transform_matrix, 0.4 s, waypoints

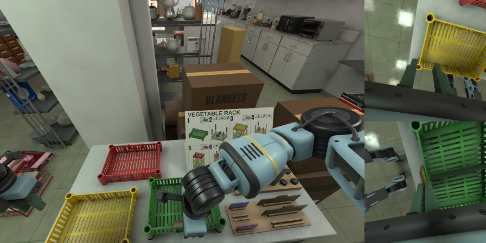R 301 -40 140, 1 15 -99, 100 -4 1, 3. L 379 397 194, -1 0 -100, -3 -100 0, 32. Base. Head -7 40. Camera 160 -11 653, 76 -10 -64, -13 -99 0
right matrix: 0.042 0.999 0.012 0.301 0.987 -0.043 0.153 -0.040 0.154 0.005 -0.988 0.140; gripper: 0.003
left matrix: 0.999 -0.033 -0.009 0.379 -0.033 -0.999 0.000 0.397 -0.009 0.000 -1.000 0.194; gripper: 0.032
base: 0.000 0.000 0.000
head: -0.127 0.697

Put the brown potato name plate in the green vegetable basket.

right matrix: 0.042 0.999 0.012 0.300 0.988 -0.043 0.149 -0.040 0.150 0.006 -0.989 0.129; gripper: 0.000
left matrix: 0.999 -0.033 -0.010 0.379 -0.033 -0.999 0.000 0.397 -0.010 0.000 -1.000 0.195
